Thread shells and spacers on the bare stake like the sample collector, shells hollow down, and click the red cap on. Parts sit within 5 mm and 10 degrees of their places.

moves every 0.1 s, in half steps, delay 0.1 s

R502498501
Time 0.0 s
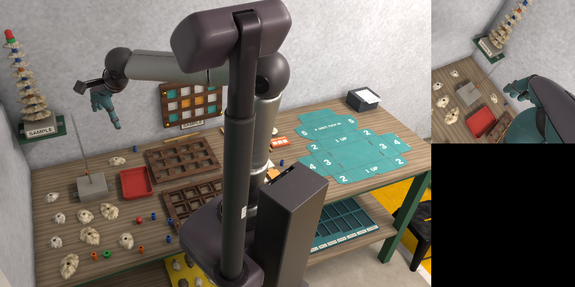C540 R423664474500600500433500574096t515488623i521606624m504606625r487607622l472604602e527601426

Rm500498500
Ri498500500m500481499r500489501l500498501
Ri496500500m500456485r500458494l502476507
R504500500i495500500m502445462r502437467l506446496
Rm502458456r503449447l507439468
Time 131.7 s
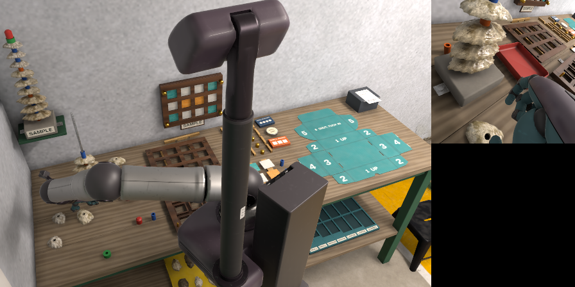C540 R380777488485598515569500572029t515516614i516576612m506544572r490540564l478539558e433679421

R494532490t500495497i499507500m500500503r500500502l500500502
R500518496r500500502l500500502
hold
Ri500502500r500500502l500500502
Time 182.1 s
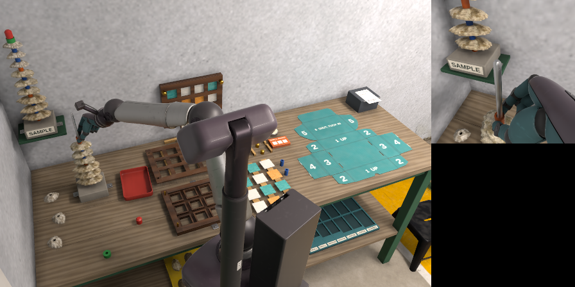C540 R379722520446581477462500592002t516536623i516561624m507545563r490543556l478542551e495660465

hold
Rt501509497i501492498
Rt500497501i499505502m500499502r500500501
Rt500481504i499522504m500501503r500498502l500499501
Rt499465503i498533502m500497507r500499503l501498503
R503498499t500459499i499536497m500499505r500498507l500499504
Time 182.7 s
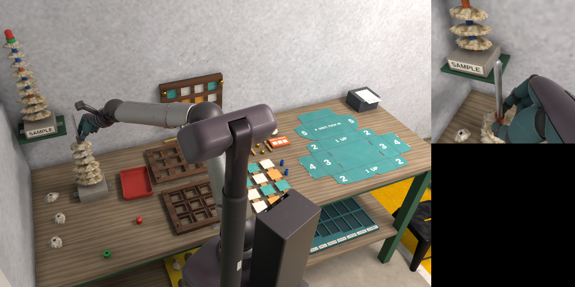C540 R379722520446581477462500592019t515526626i514575628m507545565r490542557l478541551e495660465

Ri501524495m499500506r500499505l501498506
Rt500483496m499501506l500499505
Rr500500502l500500503
Rr500500502l500500502
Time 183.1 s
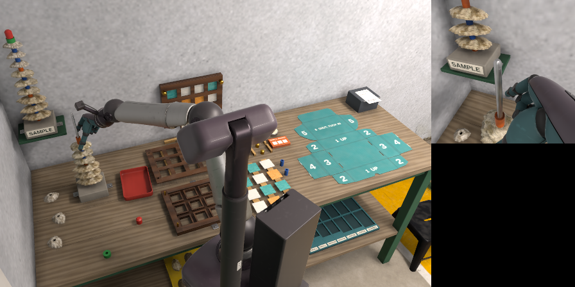C540 R379722520446581477462500592068t515490624i515602625m506544573r490541563l479539558e495660465

hold
R504498500t500499500r500500502
R521490504
R543482508
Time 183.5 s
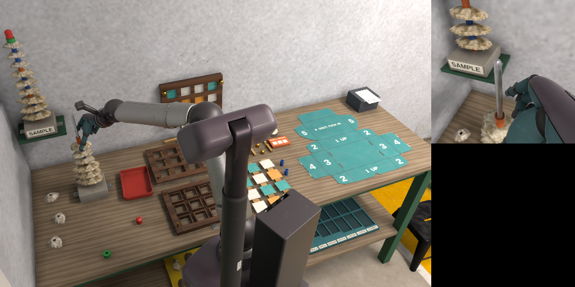C540 R379722520446581477462500592071t515487623i515602625m506544575r490541565l479539559e496660465

R573472505502484496500
R596466492504464493500t500506502i500495501
R591476456506444492500t500514502i500488501
R574488418507430490500t500513501
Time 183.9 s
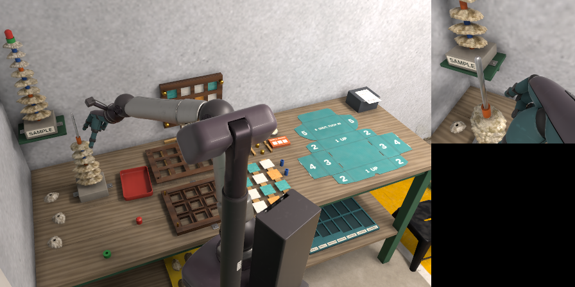C540 R391718519451583472450500587063t515493624i515596627m506544575r490541566l479539559e507657467

R538510387510424489500t500511500e564512538
R509528375510420489500i500494490e533522550
R483544373512420490500i500491486e502534564
R466554376511420492500t500500497i501490483
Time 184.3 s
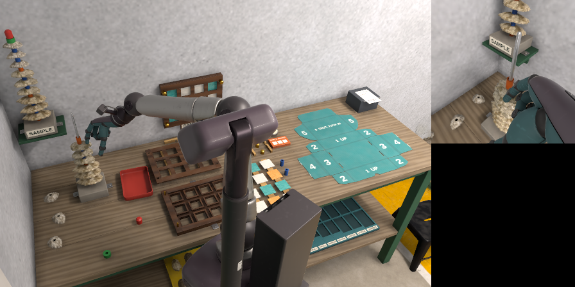C540 R396721501470587460420500560044t515504625i515583618m506544575r490541566l479539559e514660473

R453564378513420493500t500504493i500497492
R446570384513420496500t501510486i500498495
R438576391515420496500t501511490i500499500m500500499
R435582398514422498500t500505501i501495498m500500498r500500499l500500499
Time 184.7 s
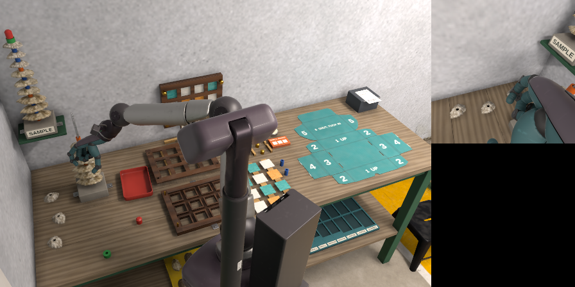C540 R388731483491591458402500522033t516514614i516578608m506544575r490541566l479539559e506668484

R429586404515422501500t499498501i500500499m500499500r500499501l500500501
R429592409515422501500t500501493
R428598415516422504500t499502494i500499499m501500500r499500500l501500500
R429602422515422505500t499498497i500501500m501500500r499500500
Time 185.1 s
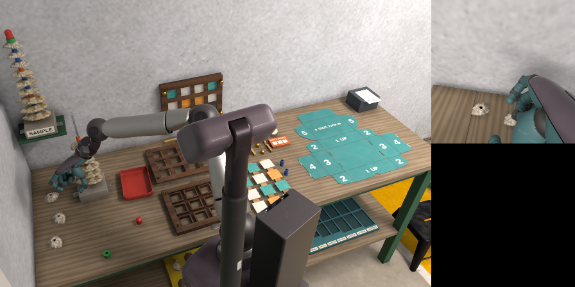C540 R378745469507594466402500480030t516516610i516577607m506543574r490540566l479539560e488682491

R432608430515422505500t499498501i500499500
R434612436514422507500t501500497i500502501
R438616445513422509500i500501500m499500500
R445618453511424510500t501502496
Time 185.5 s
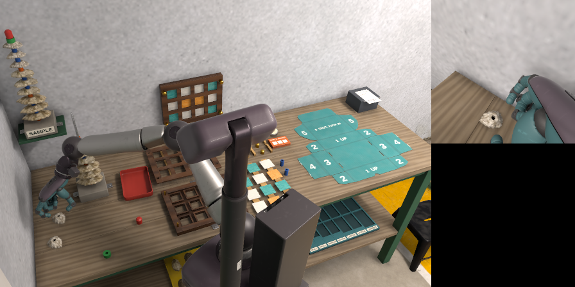C540 R367762460516596478419501442031t516515609i516578608m507543574r490540566l479539559e467700490

R459610466509436509500
R471596477507452508500
R485576486504470504500
R493556492
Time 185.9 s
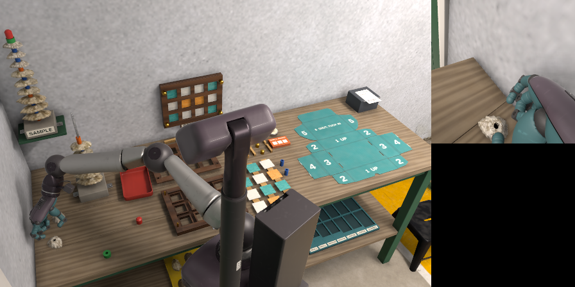C540 R361778456517598487439500421030t516516607i516578607m506543574r490540566l479539559e454715484

R499536497
R501518498
hold
hold
